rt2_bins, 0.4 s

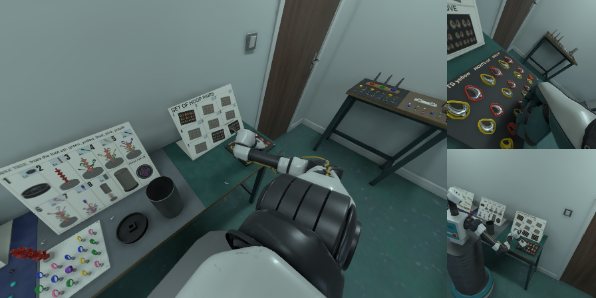R 291 -593 24, 0 -1 -100, -14 -99 1, 4, tips 17 33 106, 18 61 108, 7 43 74, -10 40 66, -21 39 60. Base. Head -48 47. Camera 46 -66 664, 45 -51 -74, -75 -66 0

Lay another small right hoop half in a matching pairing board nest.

0 152 154 151 128 128 164 244 128 128 128 128 128 128 128 128 128 128 128 128 128 128 128 128 128 128 128 128
